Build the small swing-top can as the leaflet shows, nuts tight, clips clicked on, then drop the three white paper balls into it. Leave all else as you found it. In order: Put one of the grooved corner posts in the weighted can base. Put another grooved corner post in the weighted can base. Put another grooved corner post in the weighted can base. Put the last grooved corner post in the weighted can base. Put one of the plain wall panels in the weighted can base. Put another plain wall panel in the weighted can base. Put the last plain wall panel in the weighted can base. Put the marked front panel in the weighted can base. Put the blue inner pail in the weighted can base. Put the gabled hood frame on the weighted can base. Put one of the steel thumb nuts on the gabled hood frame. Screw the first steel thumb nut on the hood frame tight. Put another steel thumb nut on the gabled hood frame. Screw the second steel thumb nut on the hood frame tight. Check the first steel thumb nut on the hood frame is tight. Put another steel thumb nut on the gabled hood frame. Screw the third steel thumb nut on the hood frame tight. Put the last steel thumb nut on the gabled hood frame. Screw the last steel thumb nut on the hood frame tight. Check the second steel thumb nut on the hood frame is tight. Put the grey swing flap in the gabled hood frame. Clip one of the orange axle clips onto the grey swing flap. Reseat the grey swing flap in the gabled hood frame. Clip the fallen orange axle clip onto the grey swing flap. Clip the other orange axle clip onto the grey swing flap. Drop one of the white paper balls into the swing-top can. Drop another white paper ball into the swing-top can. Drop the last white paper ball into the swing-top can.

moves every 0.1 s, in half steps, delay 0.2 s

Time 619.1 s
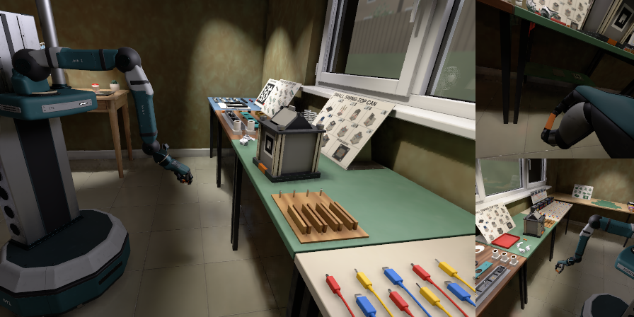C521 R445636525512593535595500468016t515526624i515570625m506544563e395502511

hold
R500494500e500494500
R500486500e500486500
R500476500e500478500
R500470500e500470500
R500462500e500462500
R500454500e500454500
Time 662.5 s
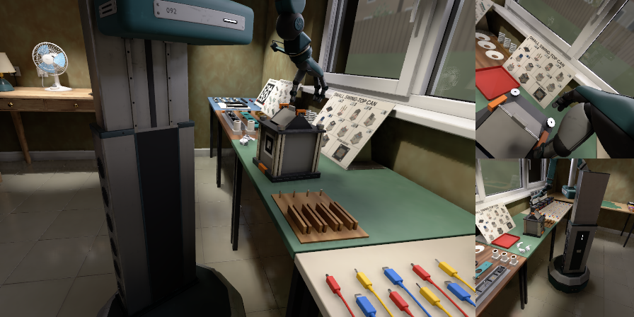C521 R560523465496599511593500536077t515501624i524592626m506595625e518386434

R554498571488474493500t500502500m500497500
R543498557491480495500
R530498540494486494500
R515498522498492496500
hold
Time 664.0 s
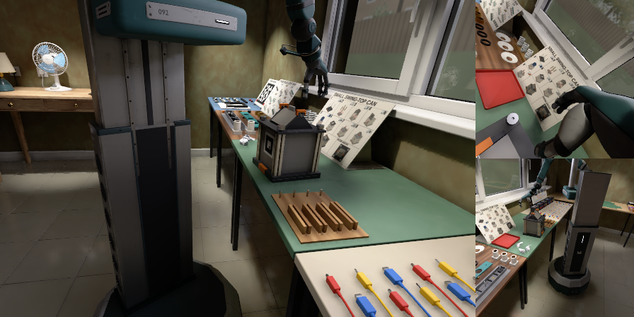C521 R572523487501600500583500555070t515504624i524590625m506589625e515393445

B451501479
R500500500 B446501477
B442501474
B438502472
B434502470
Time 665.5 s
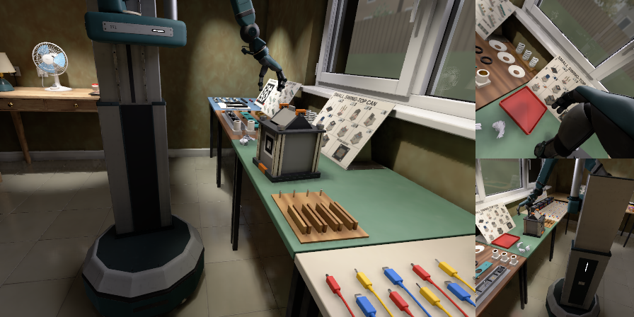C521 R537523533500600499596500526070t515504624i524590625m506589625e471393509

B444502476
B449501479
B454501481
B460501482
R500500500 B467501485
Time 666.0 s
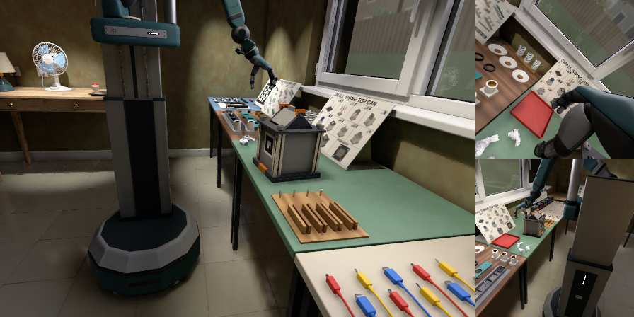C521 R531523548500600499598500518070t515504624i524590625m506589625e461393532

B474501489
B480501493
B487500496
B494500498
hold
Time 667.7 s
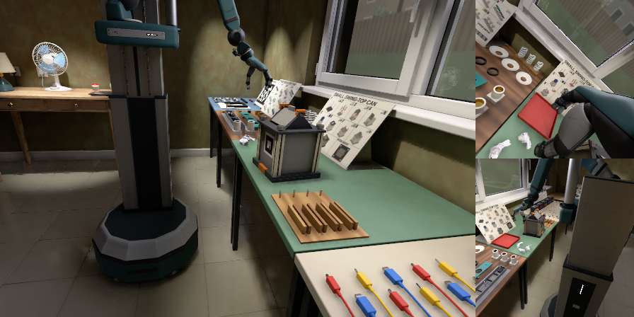C521 R526526558500600499599500512070t515504624i524590625m506589625e458394546

R484592504
R484594504
R484594504
R484594504500498500500
R485592505
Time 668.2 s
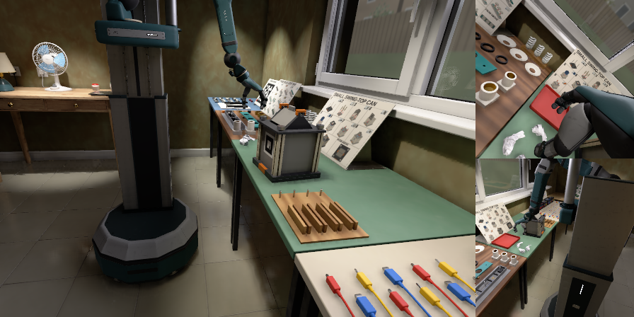C521 R523550559500600499599500513070t515504624i524590625m506589625e467411548

R486586504
R492562502
R496536502
R497516501
hold
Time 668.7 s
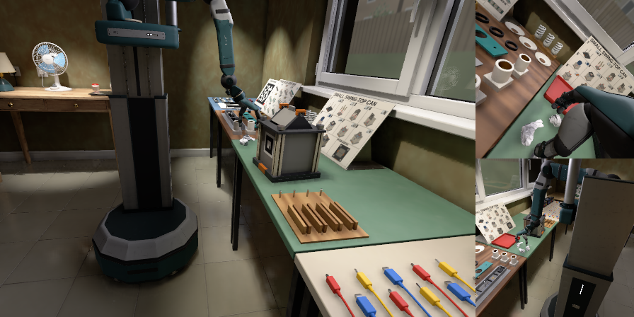C521 R520571560500600499599501514070t515504624i524590625m506589625e471432550

hold
hold
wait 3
R499532506500498500500
R497562512501498498500
R497564510
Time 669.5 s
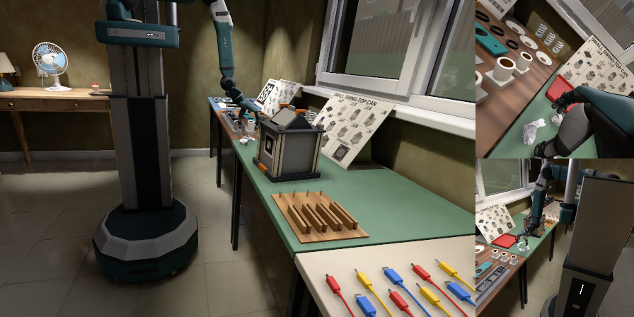C521 R520573560500600499599500514070t515504624i524590625m506589625e471434550

R500548504
R500540500
R498536499
R500522500
hold
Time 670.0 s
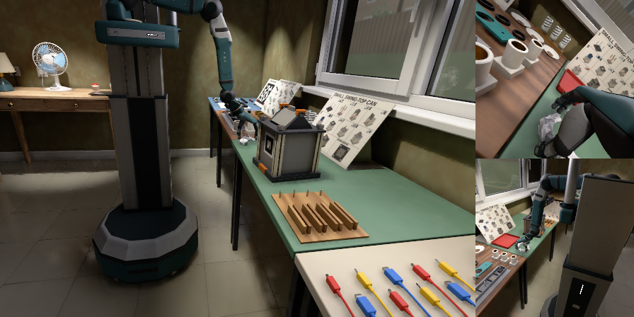C521 R519588562500600500599500515070t515504624i524590625m506589625e471449551

hold
R498500499t500507500i500494500m500494500
Rt500513500i500488500m500488500
Ri500488500m500488500
Rt500512500i500488500m500488500
Rt500510500i500488500m500488500
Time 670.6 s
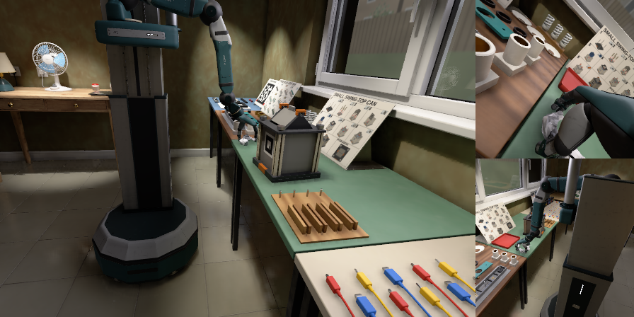C521 R519590562501600500599500515065t515507624i524587625m506587625e471452551

Rt500509500i500488500m500488500
Rt500509500i500495500m500495500
Rt500502500i500495500m500495500
Rt500503500
Rt500499500i500499500m500499500
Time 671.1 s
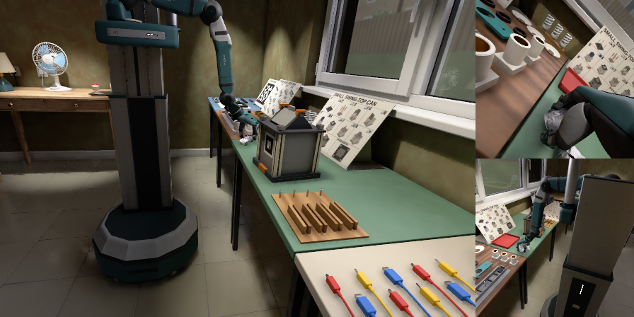C521 R519590562501600500599499515027t515525624i524567625m506567625e471452551

Rt501510498i500495499m500496499
Rt502520494i499490497m500491496
Rt502523493i499489497m500489496
Rt501515495m500492497
Rt499488504i501507502m500507503
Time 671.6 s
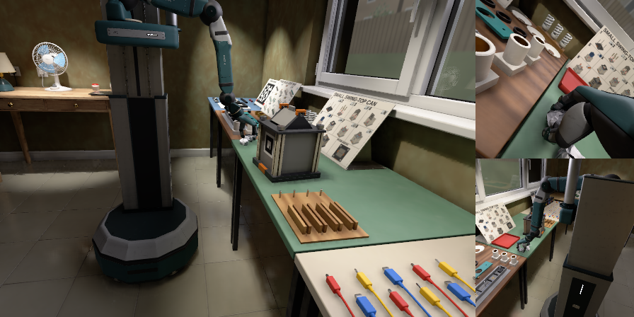C521 R519590562501600500599499515019t515530624i524564625m506564625e471452551

Rm500509504
hold
hold
hold
hold
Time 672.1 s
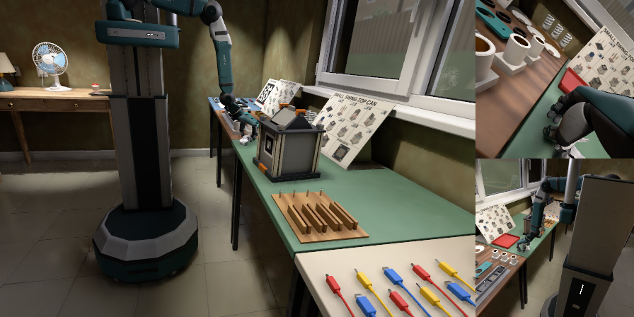C521 R519590562501600500599499515017t516532624i524563625m506564625e471452551

hold
hold
hold
hold
R500486500
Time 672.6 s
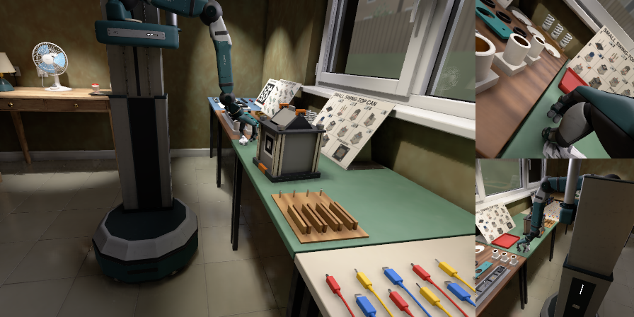C521 R519590562501600500599499515019t516530624i524564625m506564626e471452551

R500470500
R499456497
R494450494t500494500i500506500m500506500
R488450484500504500500t500482500i500518500m500518500
R483454474500506500500t500480500i500520500m500519500
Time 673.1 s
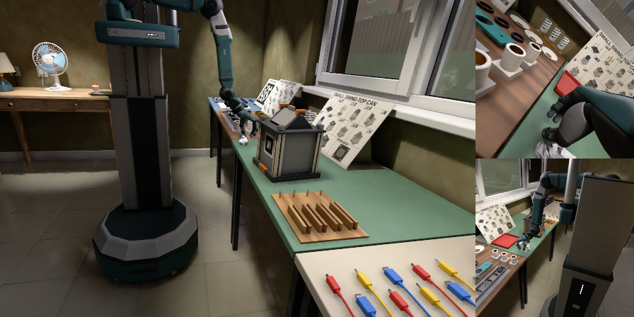C521 R519584562501600500599499515019t516530624i524564625m506564626e471446551

R478460466500506500500
R475468463499508502500i500506500
R479476469
R485482478500504500500
R492490486
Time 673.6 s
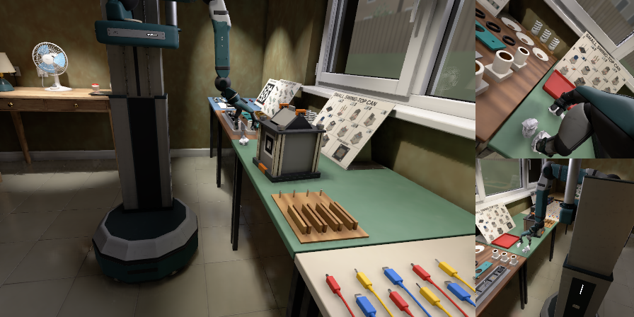C521 R514572554501600500600499509059t515510624i524584625m506584626e472433547

hold
hold
hold
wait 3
R505522491502502501500t500496500i500505500m500505500
R509548484501504503500
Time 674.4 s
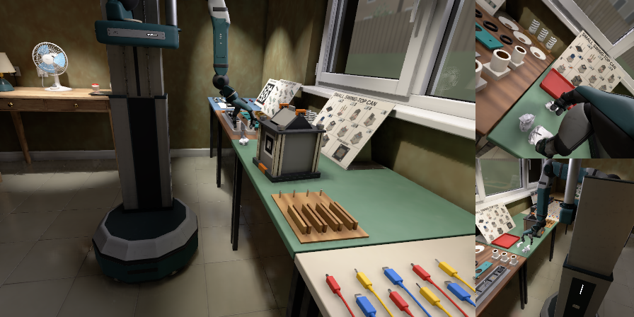C521 R512570552501600500600499508060t515509624i524584625m506584626e472430545

R508562482501504503500
R506566485500504500500
R502562492t500499500
R502552497
R501530498
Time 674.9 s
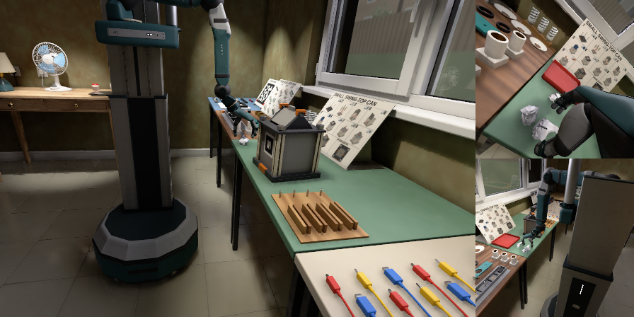C521 R514583548499600500600501505069t515505624i524589625m506589626e472443543

hold
hold
Rt500507500i500494500m500494500
R500500500t500513500i500488500m500488500
Rm500488500
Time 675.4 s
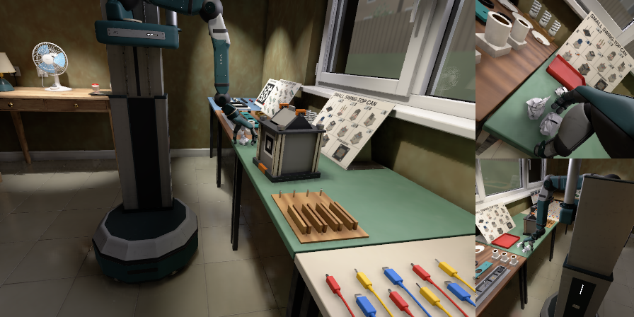C521 R514590548500600500600500505069t515505624i524589625m506589626e472450542

Rt500511500i500488500m500488500
Rt500510500i500488500m500487500
Rt500509500i500488500m500488500
Rt500509500i500494500m500494500
Rt500499500m500498499
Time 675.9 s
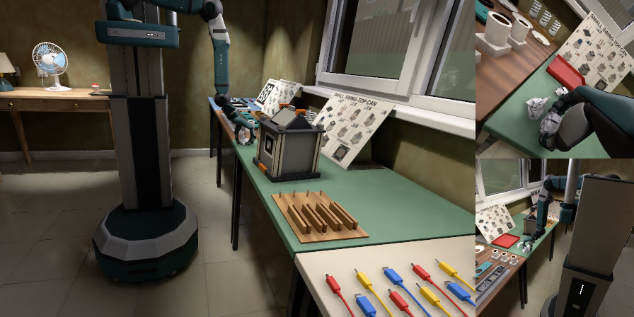C521 R514590548500600500600500505038t515520624i524573626m506573626e472450542

Rt500509498i499494499m500494498
Rt501518495i498488497m500488496
Rt502525492i498486496m499486495
Ri499489496
Rt501509498i500494499m500495499
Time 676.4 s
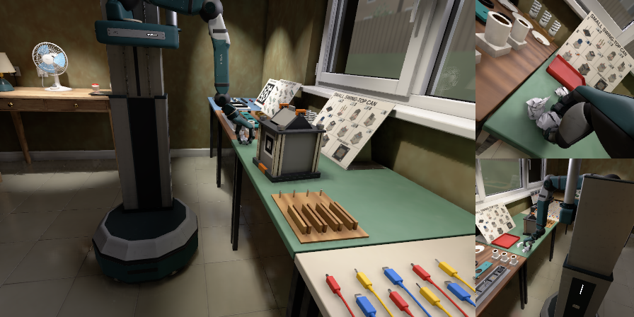C521 R514590548500600500600500505010t516534622i523560624m506559623e472450542

Rt500500501i500497500m500499501
Rt500497501i500498500m501500501
Rt499498501i500498500m500499501
Rt499498501m500500501
Rt499498501i500499500m500500501
Rt500498501i500499500
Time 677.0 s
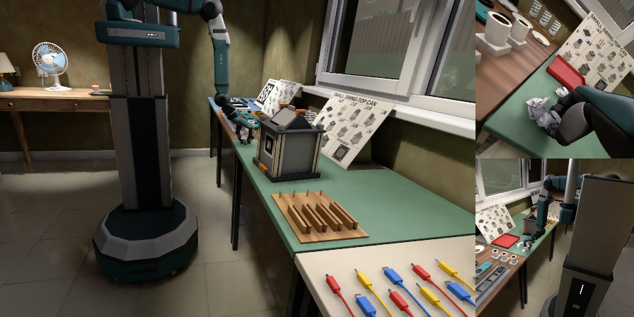C521 R514590548500600500600500505004t516537622i524557624m506555623e472450542

hold
R500494500t500499501
R500478500
R500458500
R497434501
R500416500m500500501
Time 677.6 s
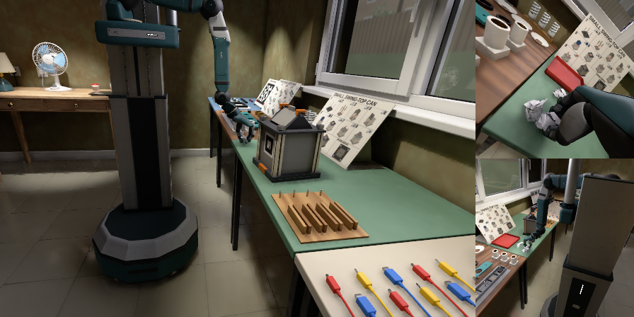C521 R514588548500600500600500505008t515533624i524557625m506555624e472448542

R500408500
R500408500i500499501
R500406500m500499500
R500404500
R500406500
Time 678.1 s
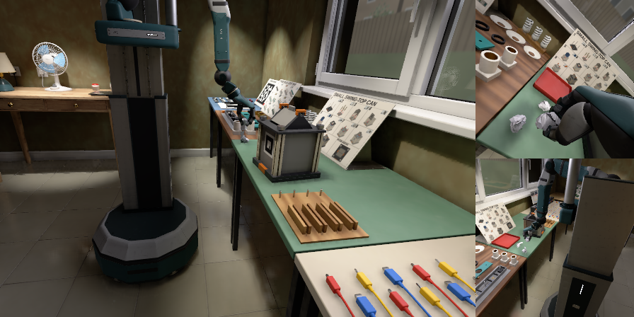C521 R514566548500600500600500505009t515532624i524557625m506556625e471426542

R502408497502502501500t500502500i500498500m500499500
R505408487504508500500
R511416474508516498500m500499500
R517436459510524494500i499498499m500498500
R521458448514528492500t500503499
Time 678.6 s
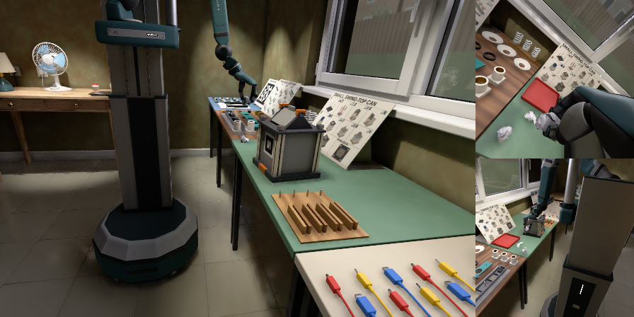C521 R515538546501600502600499500008t515533625i524556626m506555626e463402541

R523476444514530492500i499498499
R523486444515532490500
R522494441515532490500
R521500440515530490500
R521502440515530490500
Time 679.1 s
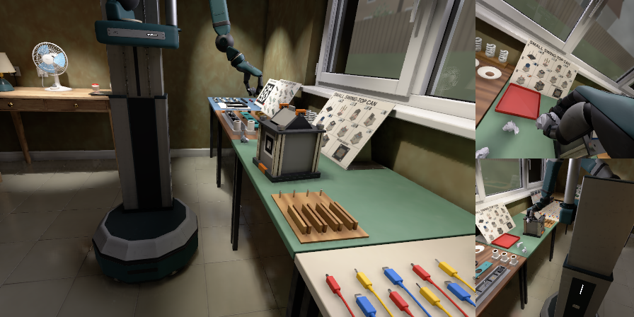C521 R521529533511598514596493472006t515534624i524555626m506554626e459396533

R519500439516530488500
R515500437514530487500
R516500436514528487500
R515502435514528487500
R512502435515530486500
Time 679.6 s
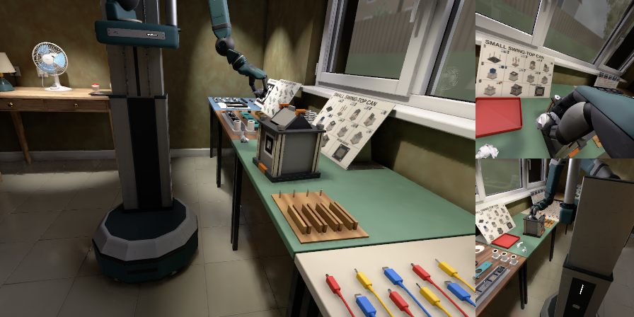C521 R527529517526594523583490445006t515534624i524555626m506553626e460399525

R511500433515530486500
R510502432515528486500
R508502431515528486500
R506502430515528486500
R504502429516528484500
